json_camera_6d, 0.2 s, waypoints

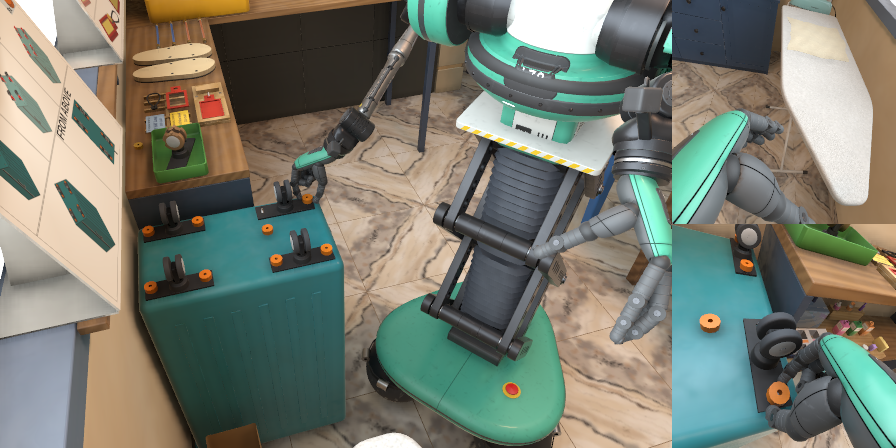R -70 -67 1301, -6 87 49, -95 -21 24, 15, tips 15 25 124, 15 66 126, 6 43 73, -10 40 64, -22 39 58. L 268 72 588, -66 68 32, -51 -71 48, 96, tips 15 12 123, 21 -106 124, 4 -106 125, -13 -107 122, -28 -104 102. Base. Camera 1568, -2 -73 -68
{"right": {"position": [-0.070, -0.067, 1.301], "rotation": [-0.312, 0.450, -0.837, -0.948, -0.207, 0.242], "gripper": 0.015, "thumb": [0.015, 0.025, 0.124], "index": [0.015, 0.066, 0.126], "middle": [0.006, 0.043, 0.073], "ring": [-0.010, 0.040, 0.064], "little": [-0.022, 0.039, 0.058]}, "left": {"position": [0.268, 0.072, 0.588], "rotation": [-0.553, -0.155, -0.819, -0.510, -0.714, 0.479], "gripper": 0.096, "thumb": [0.015, 0.012, 0.123], "index": [0.021, -0.106, 0.124], "middle": [0.004, -0.106, 0.125], "ring": [-0.013, -0.107, 0.122], "little": [-0.028, -0.104, 0.102]}, "base": [0.000, 0.000, 0.000]}

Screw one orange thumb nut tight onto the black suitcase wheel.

{"right": {"position": [-0.072, -0.067, 1.301], "rotation": [-0.301, 0.446, -0.843, -0.951, -0.202, 0.233], "gripper": 0.009, "thumb": [0.015, 0.029, 0.124], "index": [0.015, 0.060, 0.126], "middle": [0.006, 0.044, 0.073], "ring": [-0.010, 0.041, 0.066], "little": [-0.021, 0.039, 0.060]}, "left": {"position": [0.268, 0.073, 0.588], "rotation": [-0.553, -0.153, -0.819, -0.511, -0.714, 0.478], "gripper": 0.096, "thumb": [0.015, 0.012, 0.123], "index": [0.021, -0.106, 0.124], "middle": [0.004, -0.106, 0.125], "ring": [-0.013, -0.107, 0.122], "little": [-0.028, -0.104, 0.102]}, "base": [0.000, 0.000, 0.000]}
